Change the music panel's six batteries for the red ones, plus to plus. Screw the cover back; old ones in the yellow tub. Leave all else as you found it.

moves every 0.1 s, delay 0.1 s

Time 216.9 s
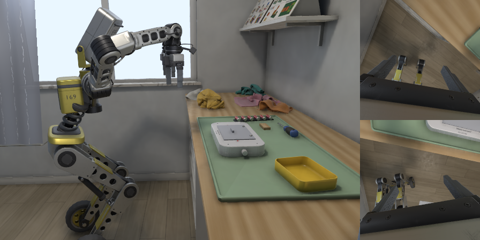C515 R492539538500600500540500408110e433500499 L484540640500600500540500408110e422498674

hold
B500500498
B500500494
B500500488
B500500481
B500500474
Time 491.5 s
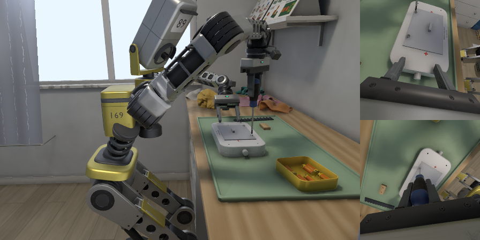C515 R563543487500600501435501424029e524492426 L551579536500566425400500500070e499534626

R501501501500442500500
R501500500500442500500e509513497
R501500500500442500500
R501500501500442500500e509512499
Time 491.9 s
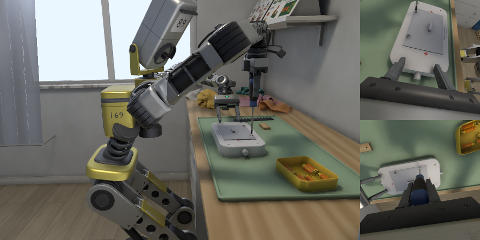C515 R563543487500600500516500401029e528498425 L551579536500566425400500500070e499534626

R501501501500442500500
R501501501500442500500e507510500
R500501501499442500500
R500500501499442500500
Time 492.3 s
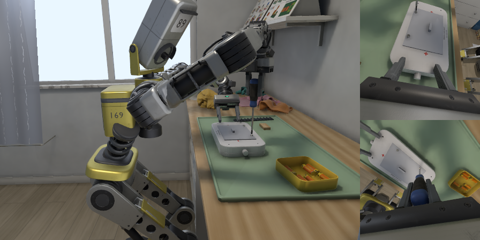C515 R563543488500600501586500449029e532503424 L551579536500566425400500500070e499534626

R501500501500442500500e507510501
R501500501500442500500e504506500
R500500501500442500500e500501500
R499501501500441500500e501502500
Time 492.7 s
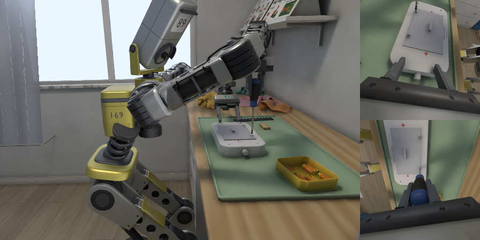C515 R563542488500600500595500533029e535507425 L551579536500566425400500500070e499534626

R500500500500442500500e499499499
R500501500500442500500e500500499
R500501500500442500500e499499499
R500502500500446500500e500500499
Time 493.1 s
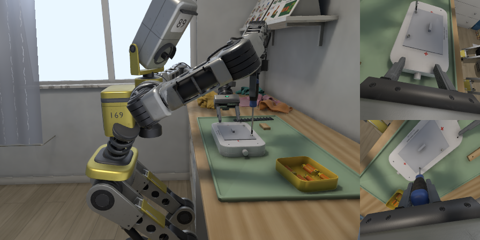C515 R562543488500600500536500593029e535507425 L551579536500566425400500500070e499534626

R500504500500466500500
R501506500500491500500
R501504500500522500500
R502503500500546500500e495491500
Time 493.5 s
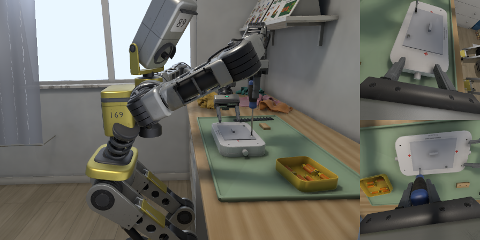C515 R562544488500600500490500600029e535508424 L551579536500566425400500500070e499534626

R502503500500557500500
R502503500500559501500e493489502
R502503500500559501500
R501503501499560500500e493488503
